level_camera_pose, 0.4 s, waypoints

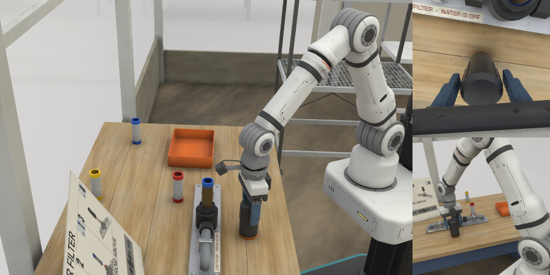R 138 800 1044, 0 100 1, -21 -1 98, 66. Camera 1676, 1 48 88, 100 -3 0
R535700511500600501479499598066

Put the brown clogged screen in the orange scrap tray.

R535697511500600501479499598072
